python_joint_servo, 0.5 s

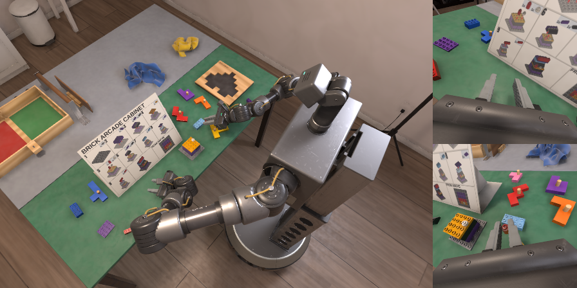R joints 35 31 -75 118 15 -65 -133, 529 -70 78, 77 32 -56, 38 -92 0, 15. L joints 84 51 -137 123 11 -78 -62, 530 354 83, 79 23 -57, 28 -96 0, 37. Torso joints 715. Base. Camera 67 609 1297, 25 -43 -87, -84 -55 3
right.servo_j([0.604, 0.537, -1.308, 2.053, 0.261, -1.127, -2.313])
right.gripper.move(0.015)
left.servo_j([1.458, 0.891, -2.383, 2.140, 0.191, -1.356, -1.087])
left.gripper.move(0.037)
torso.move(0.715)
base.move(0.000, 0.000, 0.000)

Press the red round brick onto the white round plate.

right.servo_j([0.863, 0.255, -1.775, 1.990, 0.923, -1.341, -2.559])
right.gripper.move(0.000)
left.servo_j([1.460, 0.890, -2.385, 2.142, 0.192, -1.357, -1.087])
